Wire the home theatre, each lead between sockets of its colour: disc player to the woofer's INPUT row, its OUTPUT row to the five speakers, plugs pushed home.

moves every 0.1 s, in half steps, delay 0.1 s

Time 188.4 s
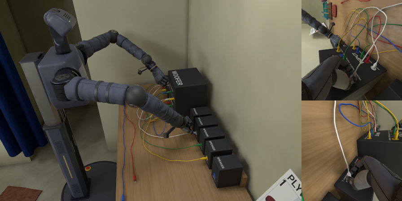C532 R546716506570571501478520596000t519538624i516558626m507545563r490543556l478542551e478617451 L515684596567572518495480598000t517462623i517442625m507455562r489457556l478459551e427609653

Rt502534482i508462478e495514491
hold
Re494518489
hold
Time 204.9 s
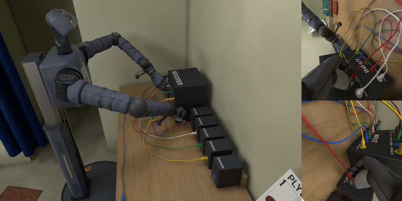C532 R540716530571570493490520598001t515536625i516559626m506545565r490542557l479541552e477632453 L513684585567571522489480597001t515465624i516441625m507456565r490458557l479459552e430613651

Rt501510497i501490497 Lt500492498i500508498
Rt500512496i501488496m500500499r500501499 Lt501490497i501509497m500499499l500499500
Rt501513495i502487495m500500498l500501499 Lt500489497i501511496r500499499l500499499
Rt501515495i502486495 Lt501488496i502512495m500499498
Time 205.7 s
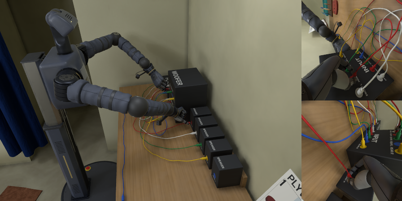C532 R541716530571570493490520597000t514537624i518558626m506544564r490543557l478542551e477631454 L513684585567571522489480597000t515463624i519443625m506455564r490457556l478458551e430613651

R506502501t504523490i503476489r499501499 L506500501t504470486i504530484l500500499
R510502500500498498500t506527488i505472487 L510500502500502498500t505467484i506533482
R514502498500496498500t506531485i505469484r500500499 L514502504500504500500t506465482i507534481
R519502497500494500500t506534483i506466481 L521502505500506500500
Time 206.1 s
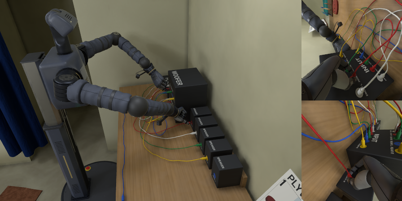C532 R541716530572569493490520597000t514537624i517558626m506545563r490544556l478542551e477631454 L513684585567571522489480597000t514463624i517442625m506455563r490457556l478458551e430613651

R527504496500494500500t506537480i507463478 L527502506500508500500
R529504496500492500500i507463479 L529500509500510500500
R531502495 L531500509500508498500
L531502509
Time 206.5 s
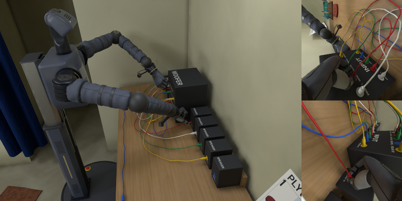C532 R543716530572570497485520597000t515538624i517558626m506545563r490543555l478542550e479628458 L515684585567572518495480598000t516463624i516442625m506455563r490457556l478458551e432609649

R527504496498500500500
R521502495
hold
hold
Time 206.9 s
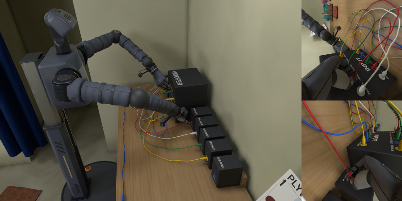C532 R544716530571570498483520597000t516539624i517559626m506545563r490543555l478542550e479625460 L516684585568572517497480598000t517462624i516442625m506455563r490457556l478458551e433609648

hold
R511502496 L512500504
R502500498 L504500503
R498500498 L500500500e498496502
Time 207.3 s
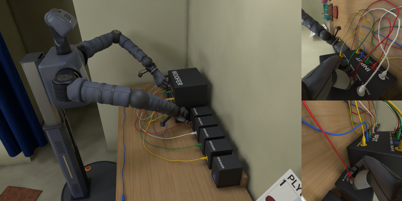C532 R544716530572570498483520597000t516539624i516559626m506545563r490543555l478542550e479626460 L516684585568572517497480598000t517463624i516442625m506455563r490457556l478458551e433609649

R498498498t503528487i505470485 L498500500t502473488i505527487
R498498500t501510497i501489497 L498500500t501490497i502510497
Rt500499500i500501500 Lt501500500i500499500
Rt501498500i500502500 Lt501502500i500498500
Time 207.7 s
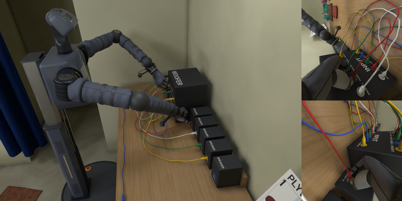C532 R544716530572570497484520597000t515537624i516560627m506545563r490543555l478542550e479627457 L516684585568571517496480598001t516464624i516441625m506455563r490457556l478458551e432608649

Rt500497499i500503499 Lt501503500i500497500
Rt500497499i500503499 Lt501503500i500497500
Rt500493500i499506499m500499505r500498504l500499503 Lt499506500i499494500m500502503r500501502l500502504
Ri499504500m500499504 Li499497500m500503505r500502506l500501503
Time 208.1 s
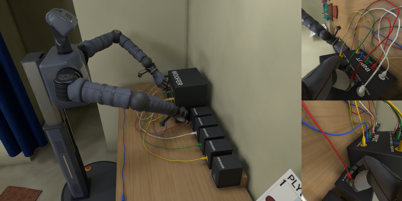C532 R544716530572569498484520597005t515534624i516563626m506545563r490543556l478542550e479627457 L516684585568571517496480598006t517467624i516438626m506455563r490457556l478458551e432608649

Rt500496501i499502500m500499508r500498507l501498506 Li499498500m500501507r500501505l501502506
Ri500499500l501499503 Lt499501500m500500504l501500503
R498498500m500501504r500500504l501498503 L498498500m500500503r500500502l500500503
R492488499i500499500m500500502r500500502l501499503 L494486499t499500500m500500502r500500502l500500502
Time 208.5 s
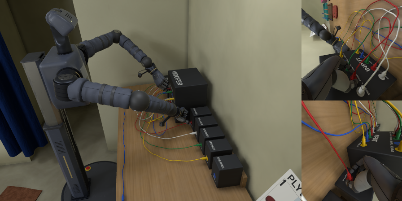C532 R544716530572570497484520597011t515529625i515566626m507543571r490540563l478540556e479627457 L516684585568571517496480598011t516472624i515434626m506457569r490458562l479460556e432608649

R486476498t500503500i500496500m500500503r500500503l500500504 L488474498t499497500i500503500m500499505r500501504l501501503
R478472488502504498500t500508498i500493498m500500502r500500502l500501502 L478466499500496500500t500492498i501508498m500499503r500501503l501501502
R467472479502510498500t500502500i500497500m500500502 L469464501498490500500t500498500i500503500m500499503
R456478459502518498500 L457472503498482498500t501492498i501509498m500499500r500500499l500500499
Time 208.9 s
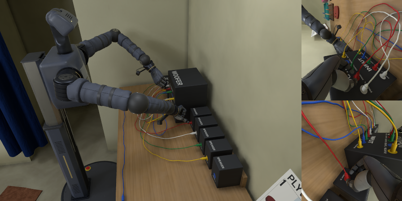C532 R540711528572569496486520597004t515533624i516561625m507543574r490541566l479539559e477626452 L512679585568571518494480598004t515467624i516439625m506457573r490460566l479461559e430607651

R448482445502524498500 L446484506499474496500t500503501i500498501m500500501r500500501l500500501
R440488432503530496500 L442496509499470496500t500502501r500500501l500500501
R438488428505532497500 L442504511497470495500i499495501l500500501
R437492423505532497500e446522429 L444510511497470495500
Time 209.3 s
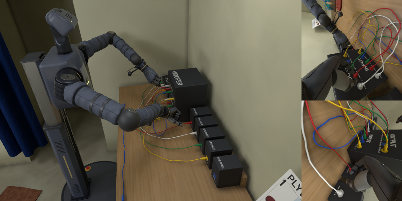C532 R528708515571568484505518598006t515531625i515562626m507543574r490541566l479539559e469634434 L501676587565570530475482595005t515468624i516439625m506457575r490460566l479461560e421612657

R437496423503532496500 L444516511497470495500
R439500424503530496500 L446520512496470497500
R439500424505530497500 L446522512498470498500
R439502422505532497500 L448524512499470496500
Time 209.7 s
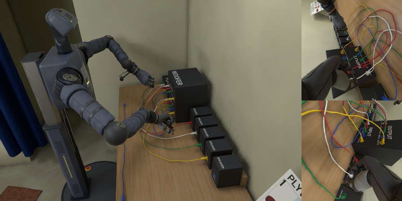C532 R515706498568567470528514595006t515531625i515562626m507543574r490541566l479539559e457638420 L488679590559569542454486588006t515469625i515438625m506457575r490460566l479461560e414620660

R439502422502532498500 L448526510497470495500
R441502422502532498500 L448528512497470495500e494528497
R441504422503532496500 L449528512499470496500
R442506420503532496500 L450528510499470496500
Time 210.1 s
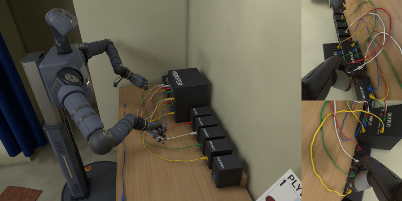C532 R501707480560567457550511586006t515531625i515562626m507543574r490541566l479539559e444639409 L477685594550568553435490575006t515469625i515438625m506457575r490460566l479461560e411626660

R442506420503530496500 L450530510498470498500
R442506420503530496500 L451532513498470498500
R441506422502532498500e460476471 L451532513499470496500
R443506422504532499500e461474476 L451534513499470496500
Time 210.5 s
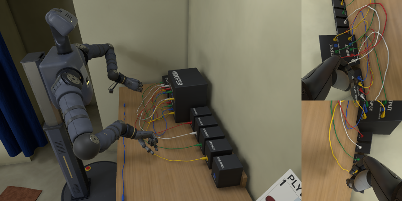C532 R488708462551567446568507573006t515531625i515562626m507543574r490541566l479539559e433636402 L466691596539568562420493559006t515469625i515438625m506457575r490460566l479461560e411634658

R444508420505532497500e461474478 L451534513496470497500
R444510418503532496500 L453534513496470497500
R444510418502532498500 L453534513499470496500
R444510420502530498500 L455536513499470496500e501540480
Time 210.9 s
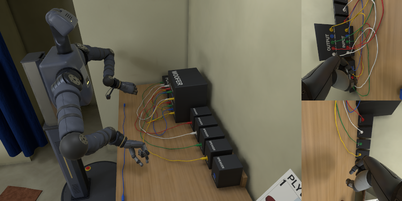C532 R475710445538568437584503555006t515531625i515562626m507543574r490541566l479539559e424630396 L455699600527569567408496540006t515469625i515438625m506457575r490460566l479461560e410643655

R444510420503530496500 L455536513499470496500
R444512420503532496500 L456536511498470498500
R444514420502532498500 L455538513498470498500
R447516423504532499500 L458540512497470495500
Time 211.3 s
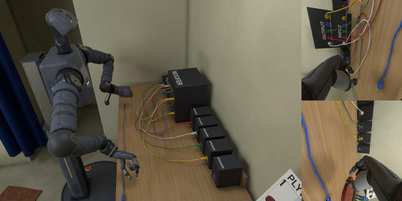C532 R463712427525569432594500534006t515531625i515562626m507543574r490541566l479539559e417624393 L444707602513569571402499518006t515469625i515438625m506457575r490460566l479461560e409651651

R454516430505532497500 L462542512497470495500e468542483
R466518448503528496500 L468540509498472498500e448548484
R475520464500524498500 L476534508498476498500e440546483
R487514482500514500500 L487522506500486498500e461528490
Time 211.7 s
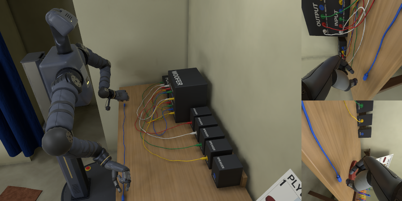C532 R453716414511570430599497513006t515531625i515562626m507543574r490541566l479539559e414620392 L436715605499571571400502497006t515469625i515438625m506457575r490460566l479461560e402661648

L495508503500496500500
hold
hold
hold
hold
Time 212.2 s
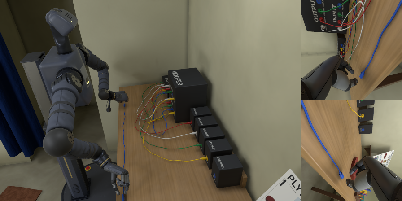C532 R452717412508570429600497509006t515531625i515562626m507543574r490541566l479539559e415621392 L435717605497571571400503493006t515469625i515438625m506457575r490460566l479461560e397664646

L500498500
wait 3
R500518500 L500518500
R502534500502502500500 L500536500500498500500
R502538500 L500538500
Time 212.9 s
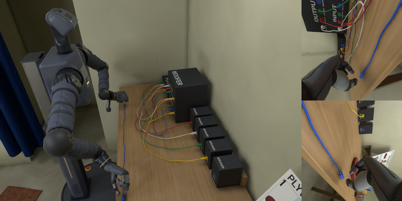C532 R452718412508570429600497509006t515531625i515562626m507543574r490541566l479539559e415623393 L435718605497571571400503493006t515469625i515438625m506457575r490460566l479461560e397664646

R500530500 L500530500
R498520500 L500522500
R500512500 L498514500
R500506500
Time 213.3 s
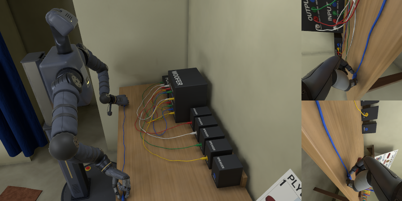C532 R452725412508571430600497508006t514531625i515562626m507543574r490541566l479539559e417628394 L435725605496571571400503492006t514468625i515438625m506457575r490460566l479461560e396666645

hold
Rt502504500i501495500 Lt502496500i501504500
Rt502505500i501494500 Lt502495500i501505500
Ri501493500 Lt502494500i501506500
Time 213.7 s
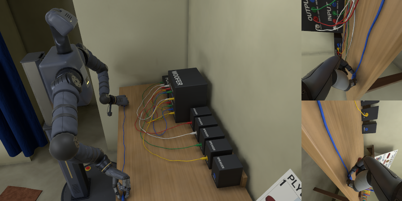C532 R452725413508571430600497508005t513532625i515561626m507543574r490541566l479539559e417628394 L435725605497571571400503492005t513467625i515438626m506457575r490460566l479461560e396667644

Rt501506500i501492499 Lt502494500i501507500
Rt501501500 Lt501499500i501508500
R498506498500500502500t502507498i502491497m500500499 Lt502494498i502508497m500500499r500500499l500500499
Rt503512496i503486495m500500497r500500497l500500498 Lt502489496i502512495m500500497r500500497l501500498
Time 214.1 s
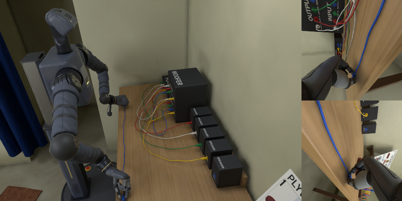C532 R452725413508571430600496508001t514535625i515559627m507543574r490541566l479539559e418628394 L435725605497571571400504492001t514465625i515441627m506457575r490460566l479461560e396667644

Rt503516494i503482493 Lt503484494i503516493l501500497
R496504497t502514495m500500497r500500497l501500497 L498504502m500500497r500500497
R498494498500498502500t502514495i503482493m500500497r500500497 L498494500500502502500i503518494m500500497r500500497l501500497
R504482501499494504500m500500497l501501498 L500480498499504504500t502487496m500500497r500500497
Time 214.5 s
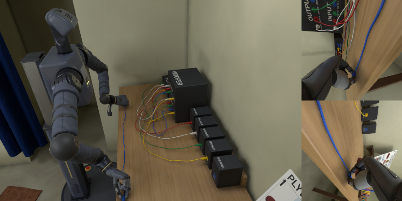C532 R453725413508571430600496508000t514536624i516558626m507543571r490541563l479539557e418628394 L435725605497571571400503492000t514462624i515440626m506457571r490460563l479461557e396667644

R519466505497486504500t502513496i503485495m500500497r500500497l500500498 L507460495501510508500t501488496i502515495m500500497r500500497l500500498
R535458508495480505500t502509498i502490497m500500497r500500497l500500498 L512444490504518515500t501492498i502510497m500500497r500500497l500500498
R551462510493472505500t501507498i501491497m500500497l500500498 L521436481505526519500t501492498i501508497m500500497l500499498e533476509
R559468513491466507500t501508498m500500497r500501498l500501498 L530436474507530519500m500500497r499499498
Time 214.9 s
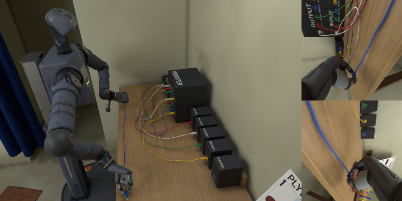C532 R458718414514569429598500520001t514535625i517558626m507544567r490540559l479540554e415623393 L437716603499569572400495502000t514464624i516442626m506456567r491460559l479461554e398664646

R563474514491462507500t501510497i501490497m500501498 L537440467507532517500m500499498l500499499
R563478512491462507500t502512496i502489496m500501498l500501499 L540444464508532515500r499498499l500499499
R563482512491464507500t502513496i502487496r499501499l500501499 L542448462508534513500
R563484514493464509500t502514495i502486495m500501498 L544450462508534511500
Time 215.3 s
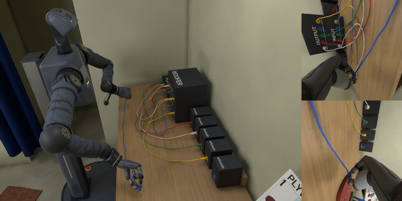C532 R472713416530565430589508546001t514535624i516557626m507545564r490541558l478541552e413617392 L445703597508565575405482525001t514464625i516441626m507455565r490458558l479459552e407660646

R565486512493464509500t502516495i503484495r499501499 L547454461507536509500
R567486512491464507500i503484494r500501499l500500499 L547458459505536507500e548476493
R565488512491464507500 L549460459503538505500t501491497e545470495
R565490512493464507500 L551462461502538502500t502489497i502510497m500500499e536466500
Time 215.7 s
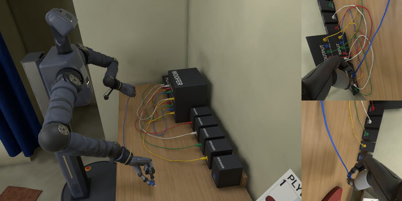C532 R487709420544563436573517566001t514535624i517557626m507545563r490542556l478542551e413615392 L456693588524563574416474549001t514464625i516441626m507455565r490458558l479459552e417657644

R567492512493464507500 L551462459500538502500t502488496i502511496r500499499l500499499
R567492512491462507500 L553464460500538502500t502487496i502513496m500500498
R567494512491462509500 L555468462498536502500t502486495i502515495
R565494510491464509500 L554470464496536501500t502484495i503516495r500500499
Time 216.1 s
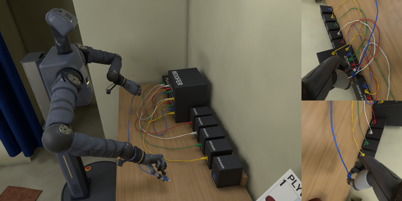C532 R502708422557562446551525582001t514535625i517557626m507545563r490543556l478542551e415617392 L468685579543563565434473570000t514464624i516441626m507455564r490457557l478458551e425650644

R561494510493468507500 L550472467496534499500i503516494
R553496508493470505500 L545478471496530499500
R547498509493472505500t503514495i502486495e535506510 L542480474496526501500t502485495
R541498506493476505500t502510497i501490497e535496510 L538484478496524501500
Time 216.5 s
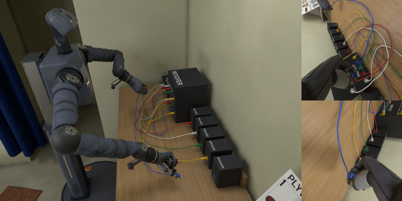C532 R515707425565562457529532590001t514535625i517557626m507545563r490543556l478542551e421620394 L479680571556565551453474584000t514464625i517442626m507455563r490457556l478458551e428643645

R538496506495480503500t502508498i500492498m500499501e537496512 L533488481496522501500
R533500507495480503500r500500501l501500501e537492512 L533488483496520501500t502486495i502514495
R534498505495482505500i501491497m500499502e538492514 L533488483496520501500t502491497i501509497
R538498504495482503500e532496513 L533490483496520501500t501493498i500507498
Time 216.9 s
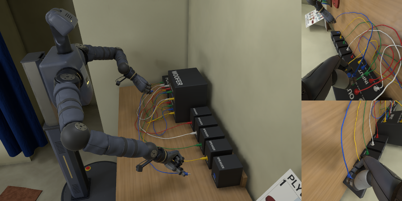C532 R523707426570562465514536592001t515535625i516558627m507544564r490543557l478542551e428619396 L487677566563566540467476591000t514464625i517442626m507455563r490457556l478458551e430638646

R536500506495480503500e532510515 L535492485496518501500t501492498m500500501r500500501
R536500506495480505500e526518514 L537492485496518501500l501500501
R538502506495478505500 L538492488496522501500m500500502
R541504506495478503500 L540496492496524501500
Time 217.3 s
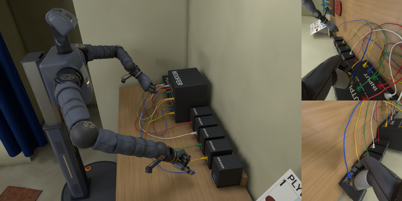C532 R531707428572564473500540592001t515535625i516557626m507544565r490543557l479542552e435621399 L495675562567568529481478596001t514464625i516441626m507455564r490457557l478458552e432635646

R532502505496484501500 L531500499496516501500t501491497i501510497
L514500500t501492497i501509497
hold
Lt501493498
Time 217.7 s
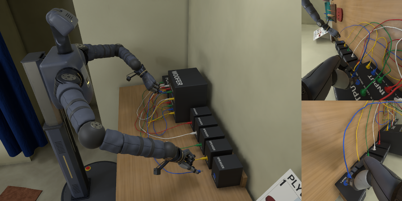C532 R537707429573564478491542590001t515535625i516557626m507544565r490543557l479542552e440624402 L501675561569569521490480598001t514464624i516441626m507455565r490457557l479458552e432632646

Rt500509497r500500501l500499501 Lt501492498
hold
hold
L500502502
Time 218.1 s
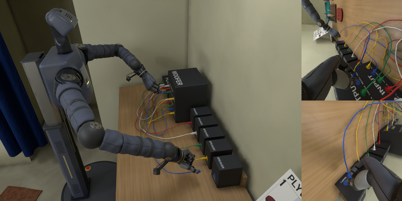C532 R536707429574564478491542590001t515535624i516558626m507544565r490543558l478541553e440624402 L500675561569569521490480598001t514464625i516441626m507455565r490457557l479458552e432632646

hold
hold
hold
R514516498500496502500 L514518502
R529534496499494504500 L528534504500500502500
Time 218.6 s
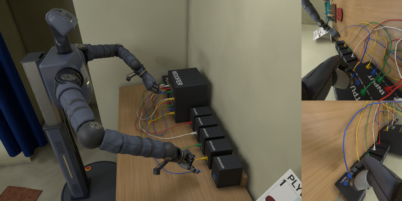C532 R536707429574564478491542590001t515535624i516558626m507544565r490543558l478541553e440624402 L500675561569569521490480598001t514464625i516441626m507455565r490457557l479458552e432632646

R537540496499494506500 L536538504
R539534494499494504500 L538534502500500502500
R535524497500496502500 L534524503
R528514500 L528512502
